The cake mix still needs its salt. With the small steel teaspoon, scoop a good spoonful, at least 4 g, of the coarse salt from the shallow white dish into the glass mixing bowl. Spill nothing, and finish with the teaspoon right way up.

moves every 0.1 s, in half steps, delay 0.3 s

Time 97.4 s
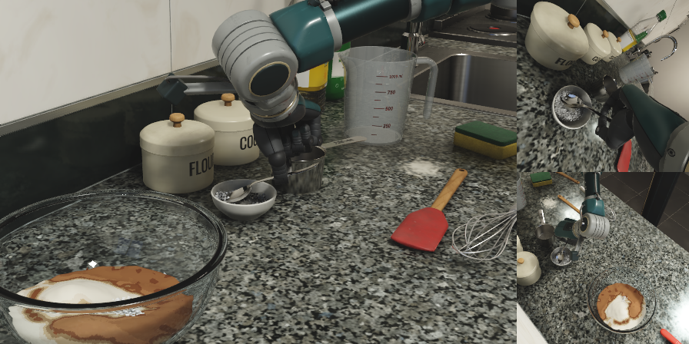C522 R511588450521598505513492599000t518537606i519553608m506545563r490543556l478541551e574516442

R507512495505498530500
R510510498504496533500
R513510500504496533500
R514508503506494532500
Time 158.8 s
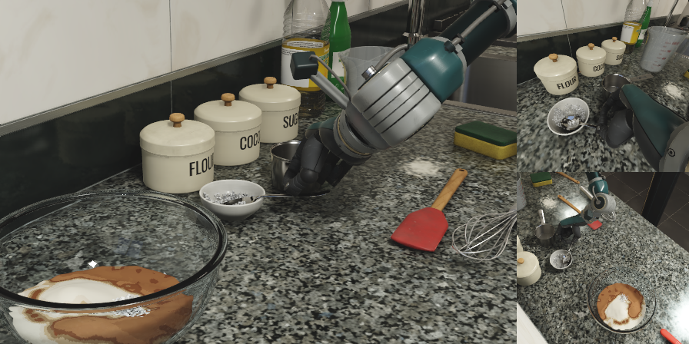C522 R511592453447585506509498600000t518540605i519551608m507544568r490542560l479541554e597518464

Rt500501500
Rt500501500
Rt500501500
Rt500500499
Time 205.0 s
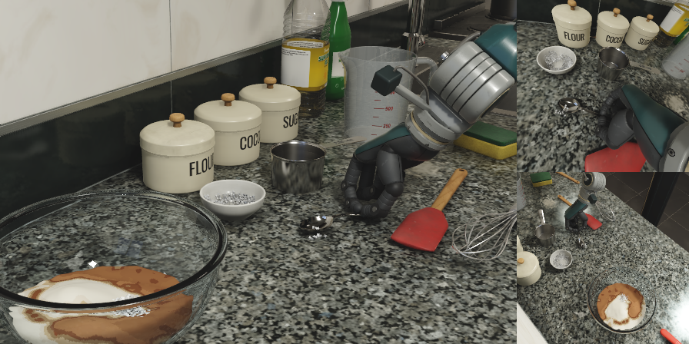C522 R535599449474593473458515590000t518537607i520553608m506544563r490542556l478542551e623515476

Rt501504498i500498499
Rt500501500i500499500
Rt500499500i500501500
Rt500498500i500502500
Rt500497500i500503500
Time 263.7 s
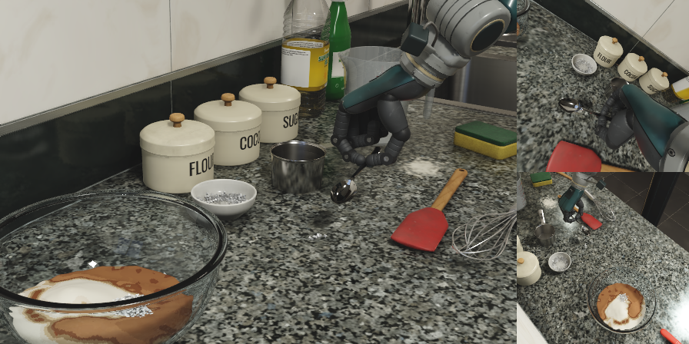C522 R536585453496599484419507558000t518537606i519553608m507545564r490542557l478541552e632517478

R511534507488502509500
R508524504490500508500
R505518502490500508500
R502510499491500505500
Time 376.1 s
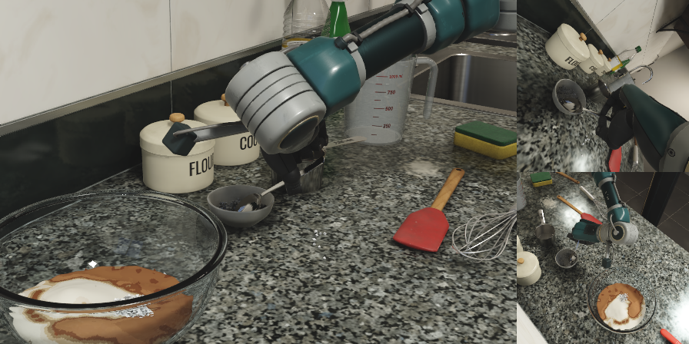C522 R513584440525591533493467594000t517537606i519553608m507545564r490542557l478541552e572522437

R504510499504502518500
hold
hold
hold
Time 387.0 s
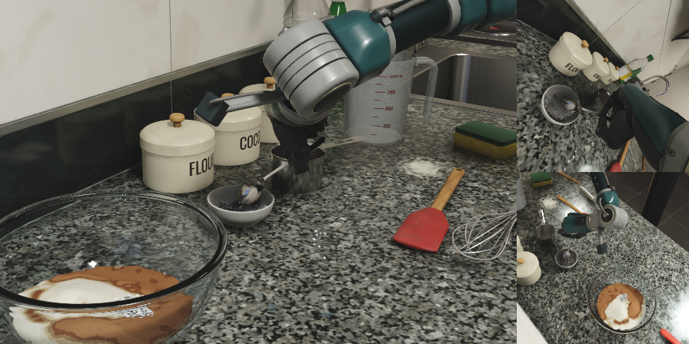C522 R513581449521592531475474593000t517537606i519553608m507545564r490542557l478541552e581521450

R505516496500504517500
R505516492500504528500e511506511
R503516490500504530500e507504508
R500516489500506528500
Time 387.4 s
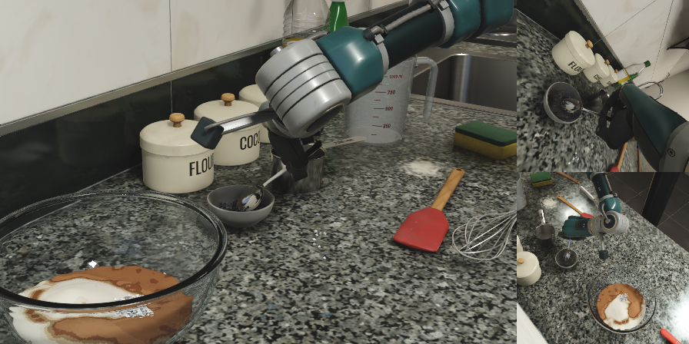C522 R513583449523590536473470591000t517537606i519553608m507545564r490542557l478541552e579522447

R498516490499506526500
R497514491501504525500
R499510485500506523500
R503508480500508522500
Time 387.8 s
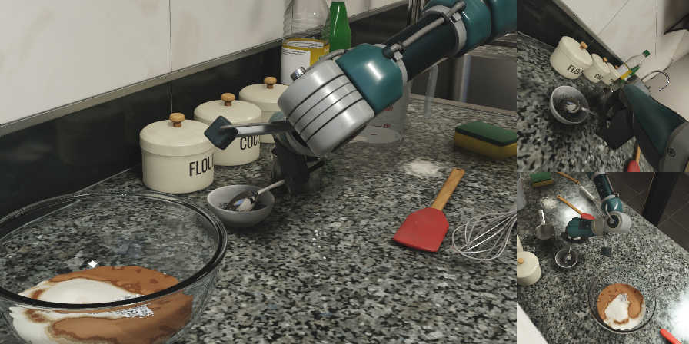C522 R512587447505593536483465592000t517537606i519553608m507545564r490542557l478541552e580524449

R505504479496510517500
R506500481489510511500
R506498483488510507500
R505498485488510507500
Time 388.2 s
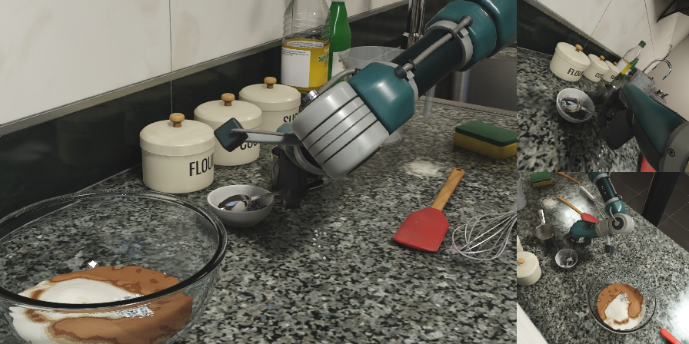C522 R511590444491593536494463593000t517537606i519553608m507545564r490542557l478541552e581526449

R506498487486512509500
R509498490481512511500
R509502495474510512500
R506504500471510513500
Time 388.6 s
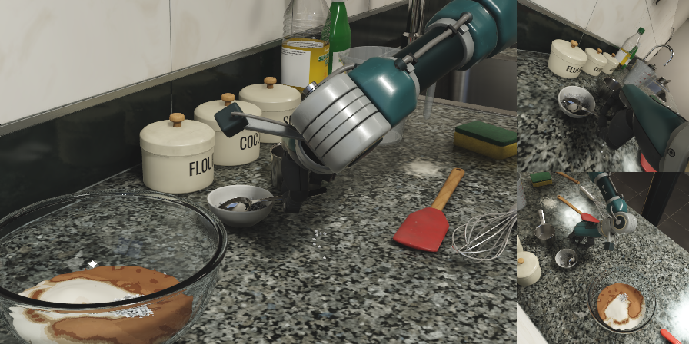C522 R511590440487595528504472596000t517537606i519553608m507545564r490542557l478541552e581527449

R505504502470510511500
R506504500470508511500
R506504500470508516500
R507504502470508518500
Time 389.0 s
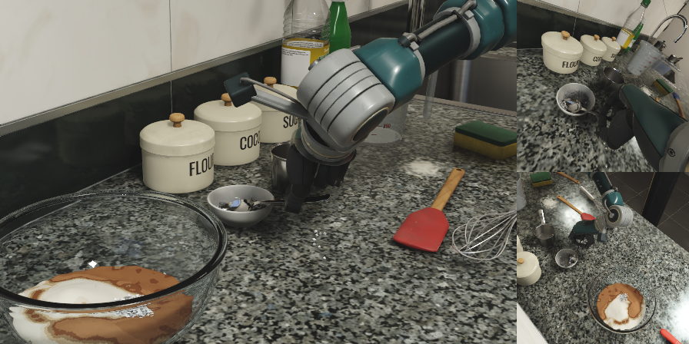C522 R512591439480597511514492599000t517537606i519553608m507545564r490542557l478541552e585527453

R508504504470506518500
R508504504474504521500
R507500506481500524500
R509498507488498524500
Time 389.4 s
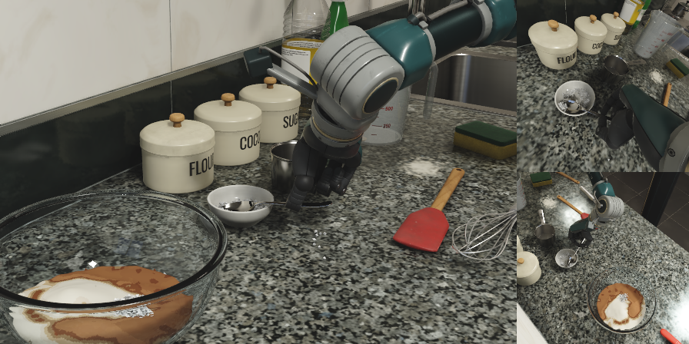C522 R512592439469594491519516597000t517537606i519553608m507545564r490542557l478541552e591526459

R509496512493496526500
R507494512495494527500
R507496512498492529500
R506496511502492527500
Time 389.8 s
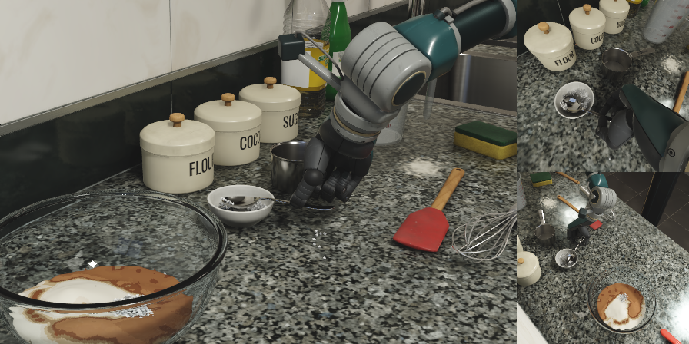C522 R513592440453586479515531594000t517537606i519553608m507545564r490542557l478541552e600525466

R505496507502496516500
hold
hold
hold
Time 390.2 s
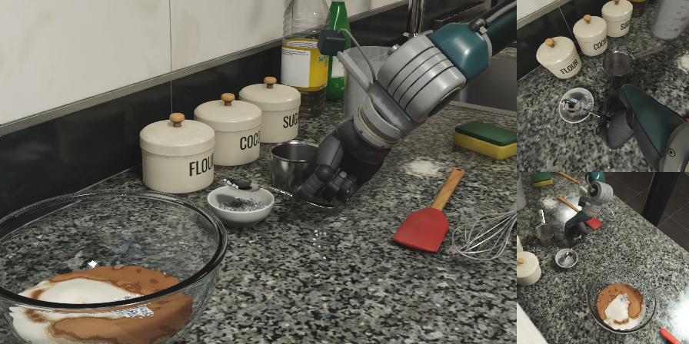C522 R513591443438575476503534594000t517537606i519553608m507545564r490542557l478541552e609522471

hold
R504498499501500502500
hold
hold
hold
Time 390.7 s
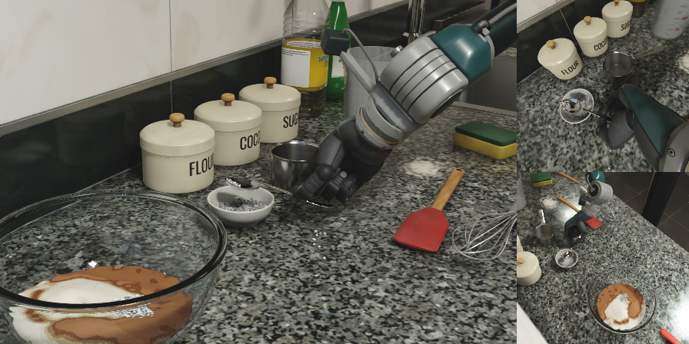C522 R513591443438574475503534594000t517537606i519553608m507545564r490542557l478541552e609522471

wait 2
R501496497501498502500
R499492498499494503500
R500486500500488504500
R498480501500484504500
R496472500500476504500
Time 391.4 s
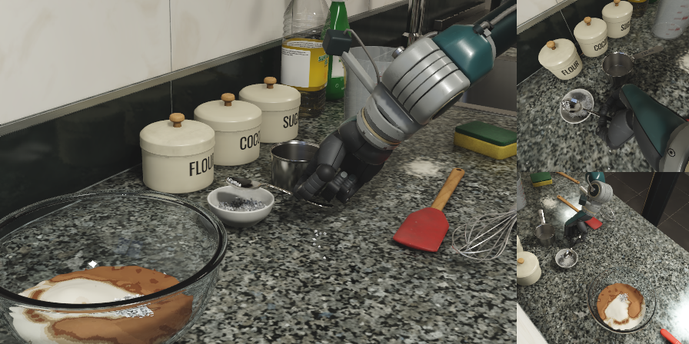C522 R513591443437573475502533594000t517537606i519553608m507545564r490542557l478541552e609522471

R492468496498470505500
R490468495499468503500
R486468490501466502500
R482468485501464502500
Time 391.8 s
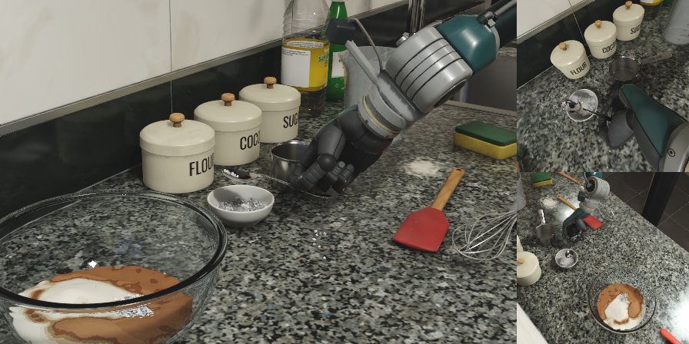C522 R512587443438572467489534593000t517537606i519553608m507545564r490542557l478541552e613520473

R480470480500462500500
R478474474500462500500
R474476471501464502500
R474478469501464502500
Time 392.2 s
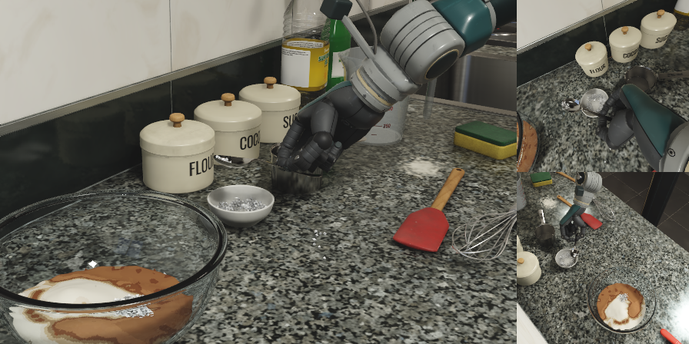C522 R509581441448571452465534587000t517537606i519553608m507545564r490542557l478541552e616517474

R473480467500464500500
R470482464502464499500e465504485
R468484461502462499500
R466484455503462501500
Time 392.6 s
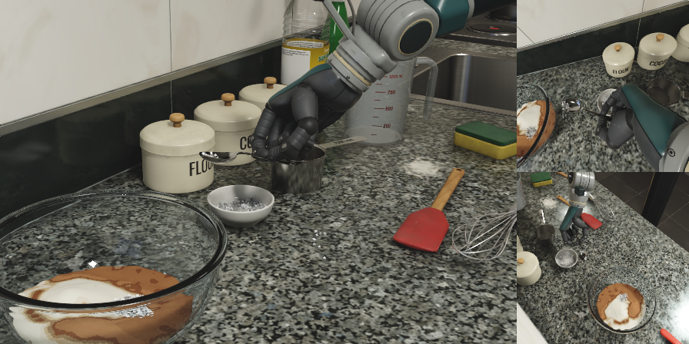C522 R503576435463571440442534574000t517537606i519553608m507545564r490542557l478541552e613518473

R465490453503464501500
R465492451504464500500
R465494451506466500500
R466492455510468498500
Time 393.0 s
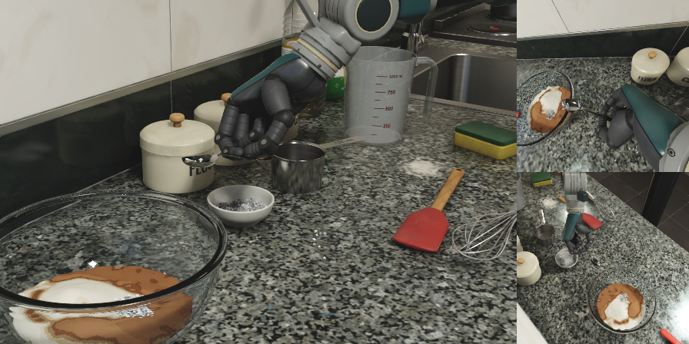C522 R496572426482571432424534555000t517537606i519553608m507545564r490542557l478541552e604520468

R469492458514472497500
R476490464520476497500
R481488471526480495500
R483486478530486495500
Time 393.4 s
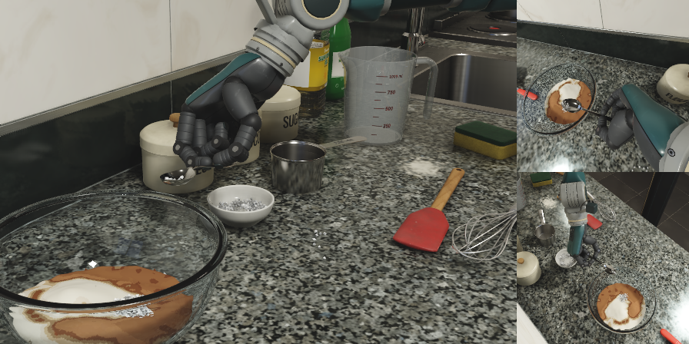C522 R489571416501575433412533535000t517537606i519553608m507545564r490542557l478541552e592523460

R486486480532488494500
R489484483534490494500
R489484483536492493500
R491486482537494495500e465470453
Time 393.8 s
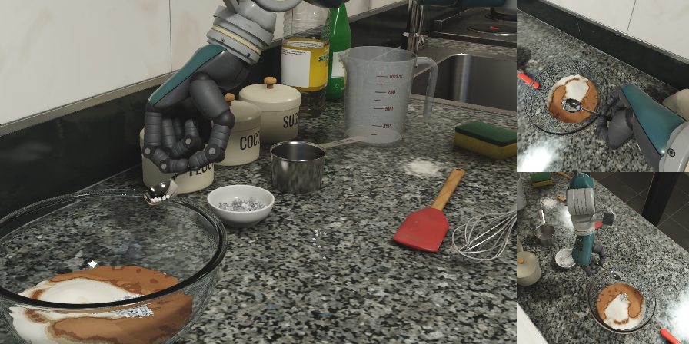C522 R484570410513585449409531527000t517537606i519553608m507545564r490542557l478541552e581522450

R495486481537496495500e467474451
R497484482536498493500e468480448
R499486481536500493500
R499484481536500493500
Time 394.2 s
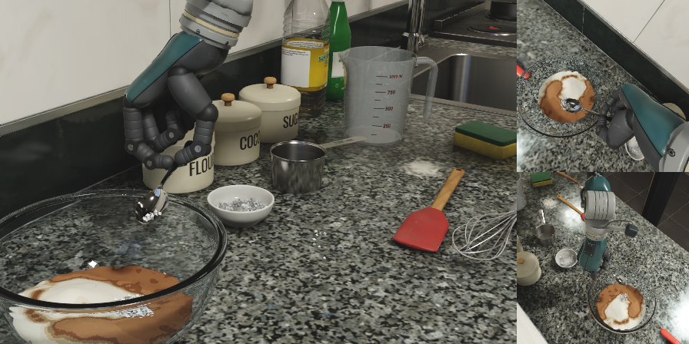C522 R481568407521594473409528529000t517537606i519553608m507545564r490542557l478541552e573516441

R500484483538500492500
R500486483538500492500
R499488481536500493500
R499486481536500493500
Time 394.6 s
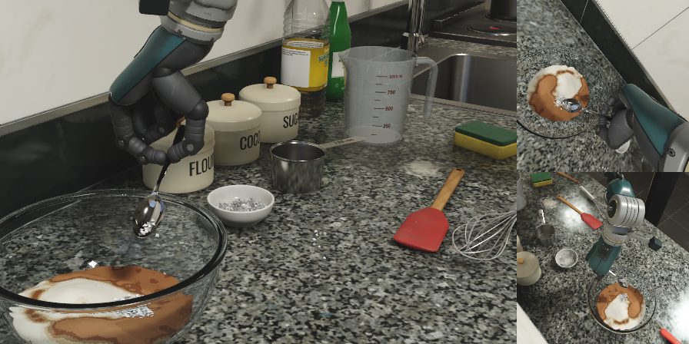C522 R480565405526596499410525535000t517537606i519553608m507545564r490542557l478541552e567512430

R499488481538500492500
R499488481538500494500
R500490483536498493500
R501490485534498494500
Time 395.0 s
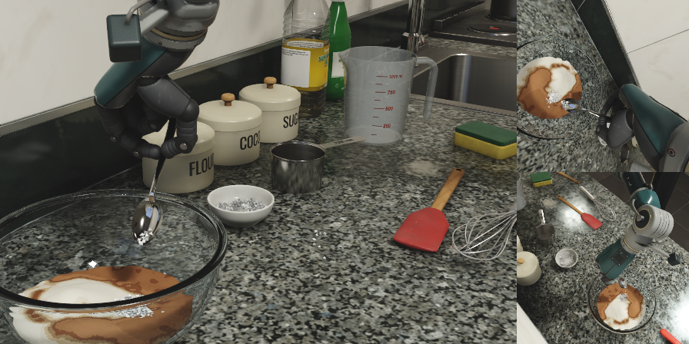C522 R480562402532591525411520542000t517537606i519553608m507545564r490542557l478541552e562509416

R501490485534500494500
R501490485530500495500
R503492486524500495500
R505494492516500498500
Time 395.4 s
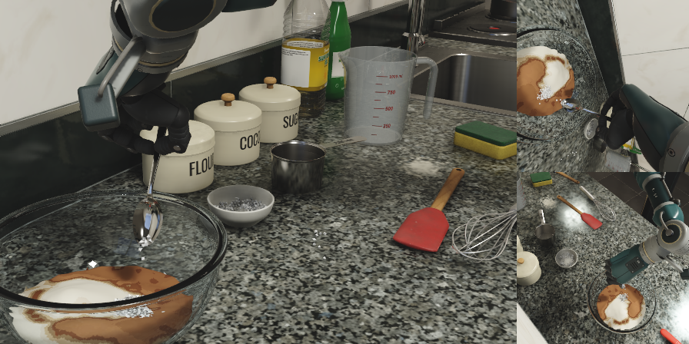C522 R479559400537579549412513546000t517537606i519553608m507545564r490542557l478541552e560510399

R507496495511500500500
hold
R506498500502498499500
hold
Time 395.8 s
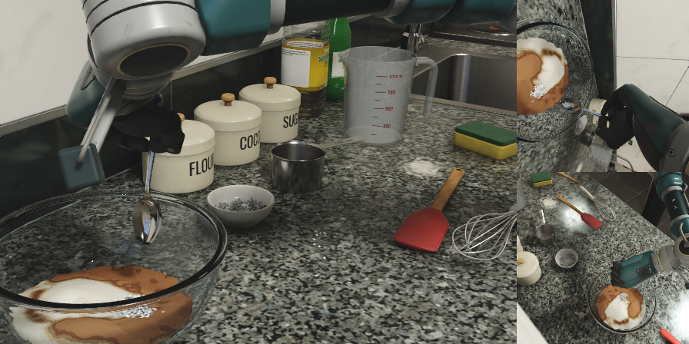C522 R478558397540568562413508548000t517537606i519553608m507545564r490542557l478541552e560514382

hold
hold
R509498501
R510496505498500501500
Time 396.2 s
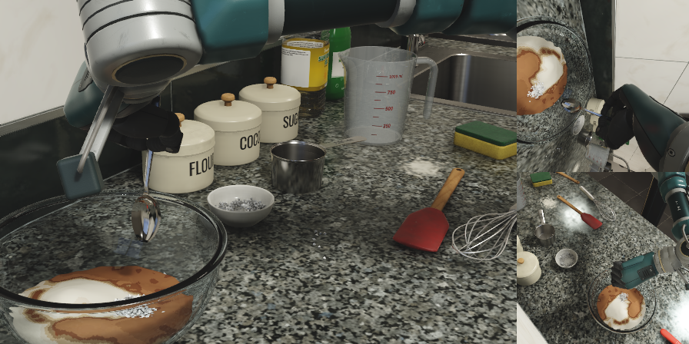C522 R478557397540566563412507548000t517537606i519553608m507545564r490542557l478541552e561516379

R512492510493502503500
R514486520484502504500
R516480530476502505500
R518476538468502506500e505462600
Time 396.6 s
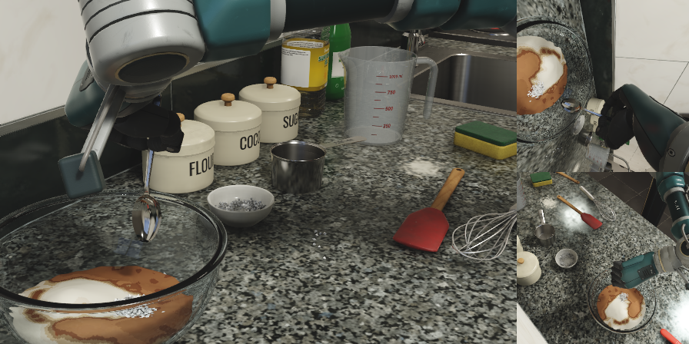C522 R478557398539567563412507548000t517537606i519553608m507545564r490542557l478541552e560515381

R522474541466502506500
R526478541467504508500
R533490543465508509500
R543502548465510509500
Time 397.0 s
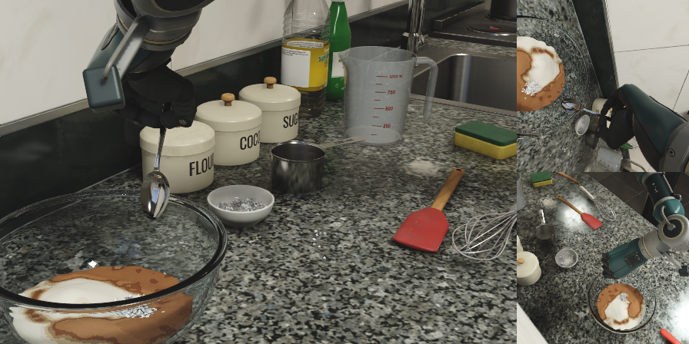C522 R481553405537579548413512547000t517537606i519553608m507545564r490542557l478541552e560507402

R553510551467510508500
R559516550469512509500
R561520550469512509500e563516600
R564524551470510511500e570516596
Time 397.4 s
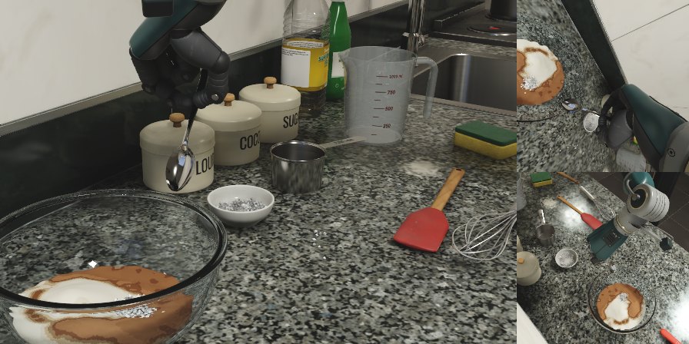C522 R488553414533591524414518548000t517537606i519553608m507545564r490542557l478541552e567504427

R569530553473510512500
R572538554477510513500
R574542556480508514500
R579546556482506515500
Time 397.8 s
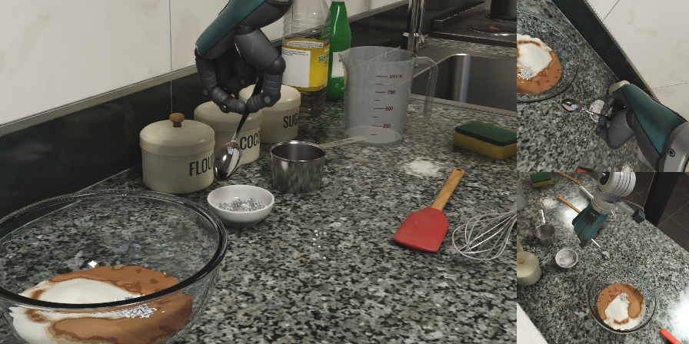C522 R501558425525597501416522550000t517537606i519553608m507545564r490542557l478541552e581507450

R579548556482506515500
R577548557482506515500
R577548557482506515500
R575548553482506515500
